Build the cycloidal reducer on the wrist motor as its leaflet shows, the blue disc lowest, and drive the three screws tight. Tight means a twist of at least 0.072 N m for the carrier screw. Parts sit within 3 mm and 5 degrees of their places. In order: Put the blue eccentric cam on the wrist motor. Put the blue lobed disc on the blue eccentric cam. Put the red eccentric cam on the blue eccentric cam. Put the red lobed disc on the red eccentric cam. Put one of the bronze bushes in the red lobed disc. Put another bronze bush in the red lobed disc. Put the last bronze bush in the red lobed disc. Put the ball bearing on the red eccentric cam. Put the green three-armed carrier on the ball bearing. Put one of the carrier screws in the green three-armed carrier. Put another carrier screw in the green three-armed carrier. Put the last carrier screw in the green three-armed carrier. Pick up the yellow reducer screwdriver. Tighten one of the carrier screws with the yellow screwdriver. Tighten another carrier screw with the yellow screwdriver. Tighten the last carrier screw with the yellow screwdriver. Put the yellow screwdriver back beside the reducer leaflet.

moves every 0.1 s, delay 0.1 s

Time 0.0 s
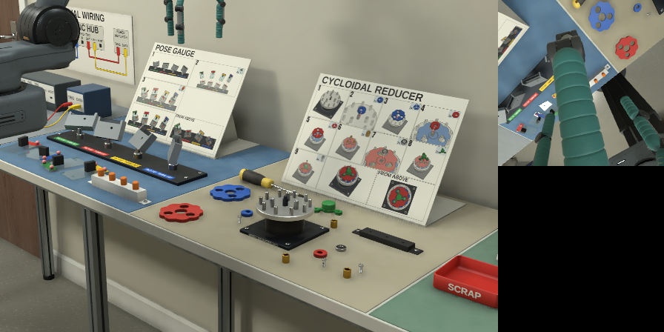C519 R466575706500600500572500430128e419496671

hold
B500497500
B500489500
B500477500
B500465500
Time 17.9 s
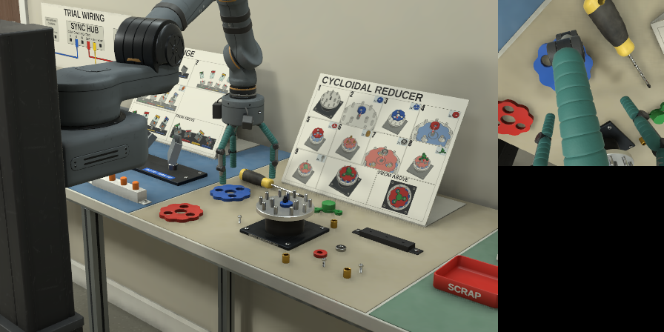C519 R499653678500600499565501576128e485528652

R501506502
R502512504
R502519503
R501522501
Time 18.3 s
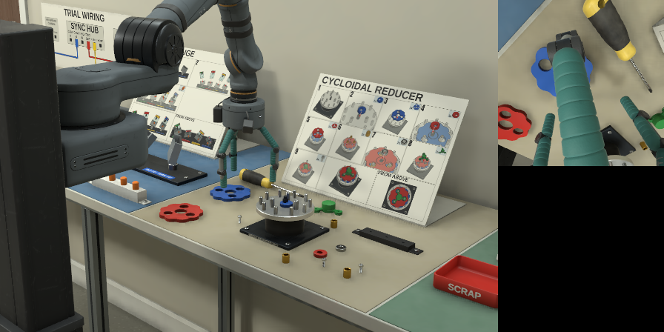C519 R499657679500600499565501576128e485531654

R500520500
R500514500
R500507500
hold
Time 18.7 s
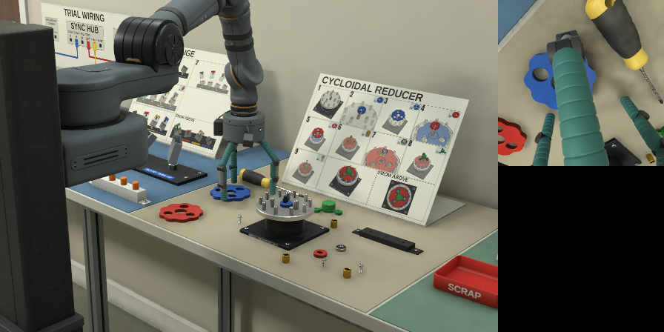C519 R499664679500600499565501576128e486537656

R500500500
hold
R500500500500500500479
hold
hold
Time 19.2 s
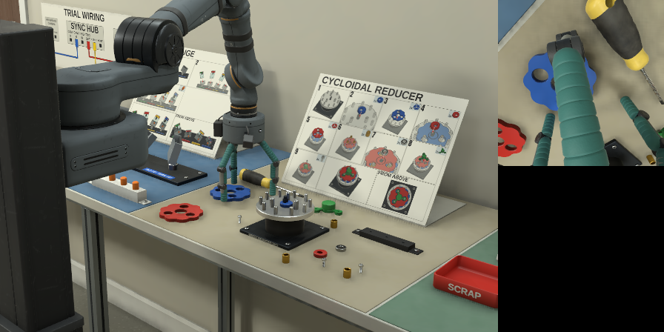C519 R500664679500600499565500576126e487538656

hold
hold
hold
hold
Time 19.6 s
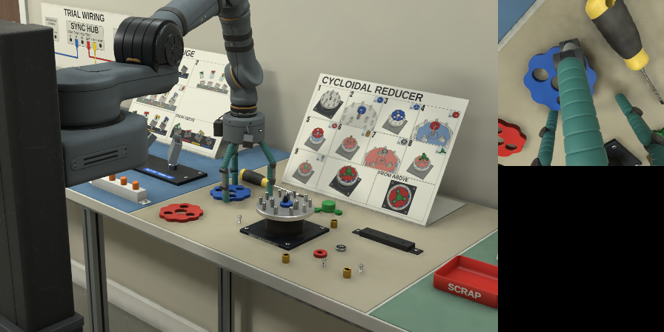C519 R499664679500600499565500576113e487538656

R500501500500500500492
R500498500
R501488500
R502474498500499500500
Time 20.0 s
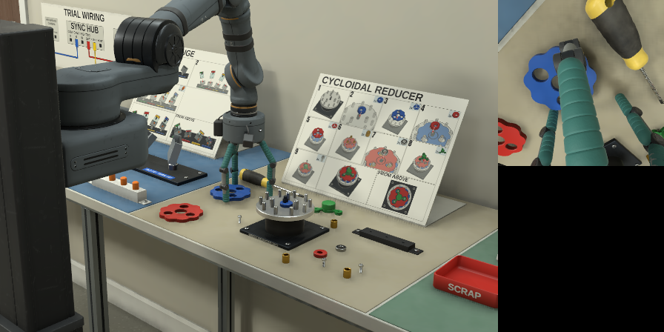C519 R500664679500600499565500576113e487537656

R506462488500493500500
R512457477500487500500
R519461466500485500500
R524469460499485501500
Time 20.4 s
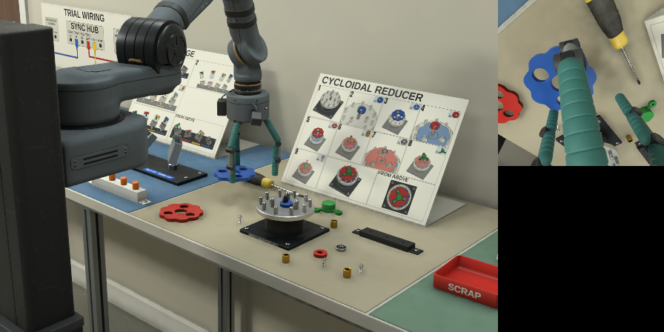C519 R503648672501600501555499584113e487525649

R526482455499485501500
R528493452499485500500
R529499450499485500500
R529500450499485500500
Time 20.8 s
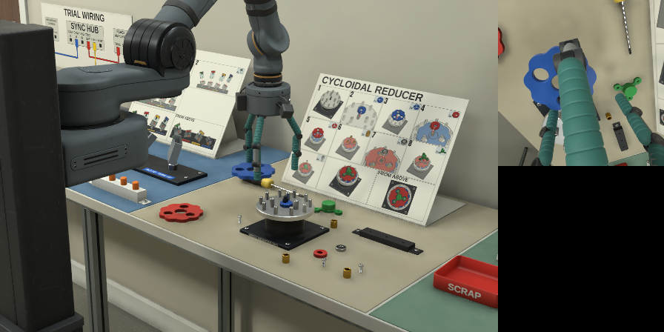C519 R514641653501600501534499594113e495515633

R529500451499485500500
R528500453499485500500
R523501460499488500500
R517501470500491500500
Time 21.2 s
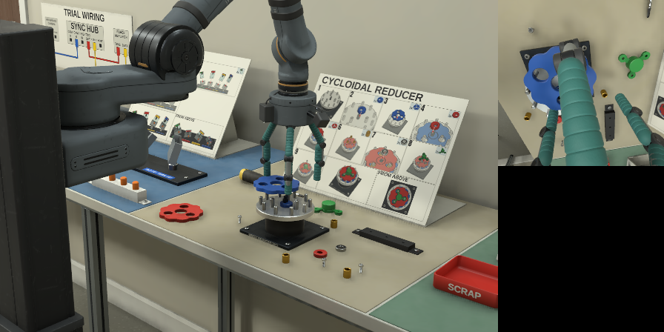C519 R526641632500600500513500599113e505514618

R509500484
hold
R500500501499500499500
hold
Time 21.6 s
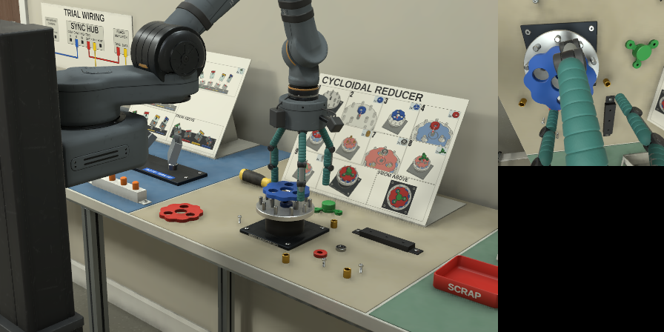C519 R530641626500600500507500600113e509514612

R500500500
R500500499
R500502500
R500505500500500501500
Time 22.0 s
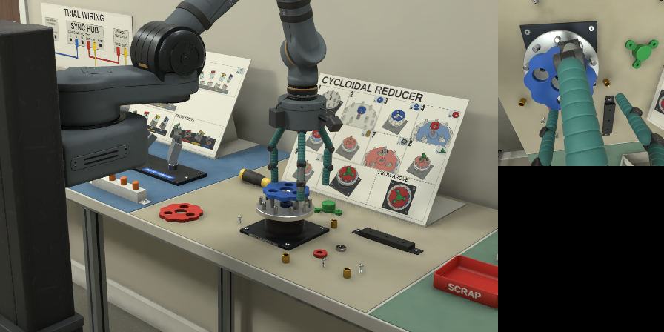C519 R529641626501600500507500600113e509514612

R500505500
R500505500
R500505500
R500505500
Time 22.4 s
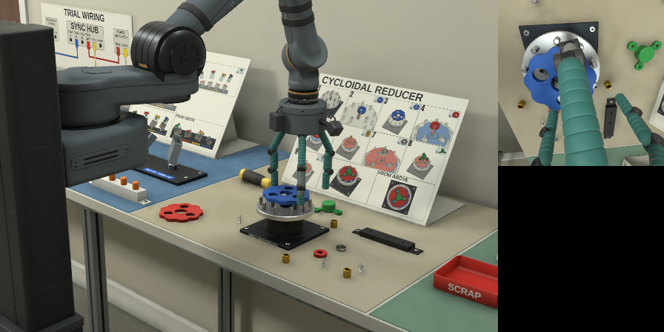C519 R529644626500600500507500600113e510515613

R500504500
R500504500
R500505500
R500505500
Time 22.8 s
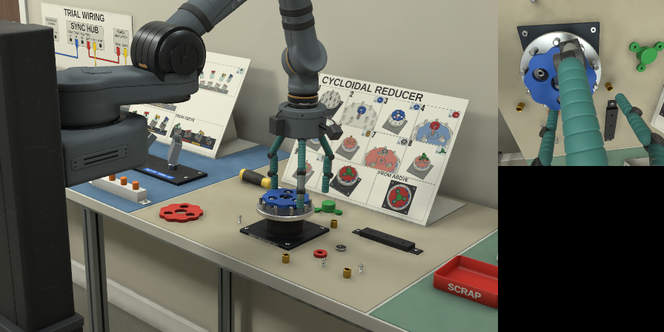C519 R529646626500600500507500600113e511517613

R500505500
R500504500
R500505500
R500505500
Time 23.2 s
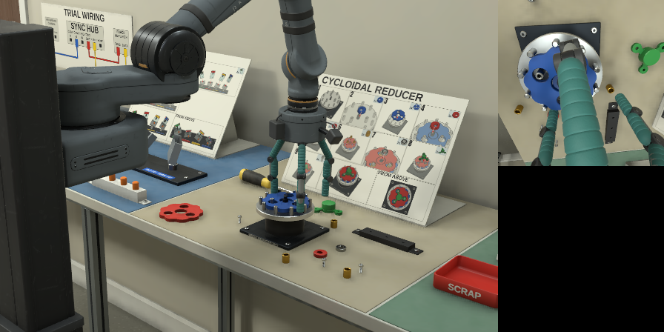C519 R529648626500600500507500600113e512519614

R500503500
hold
hold
R500501500500500500510
R500501500500500500505
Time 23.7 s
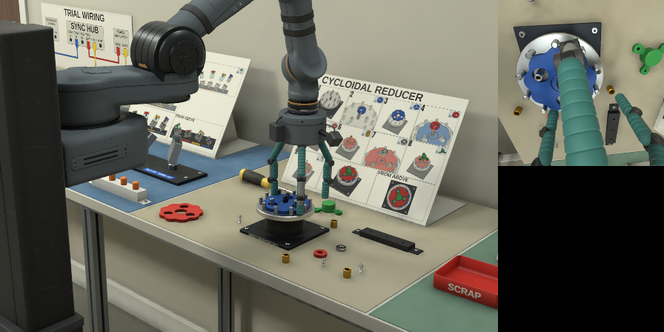C519 R529649626500600500507500600113e513520615

hold
hold
R500496500
R500488500
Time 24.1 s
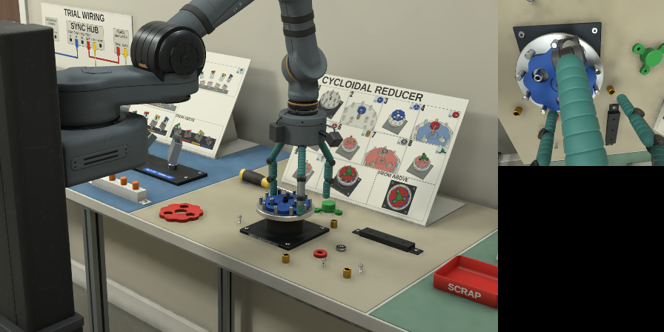C519 R530649626500600500507500600118e513520615

R500481500
R500478500
R500481500
R500490500
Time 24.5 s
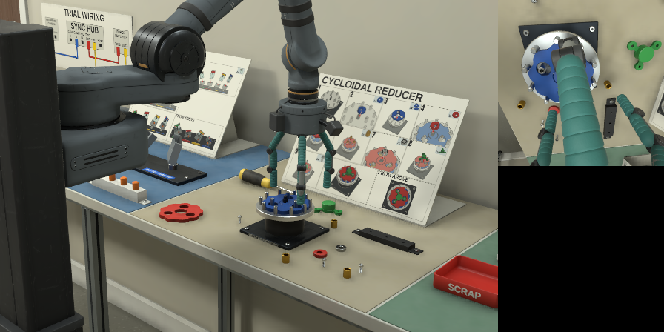C519 R530642626500600500507500600118e510514612

hold
hold
hold
R502497490500511500460
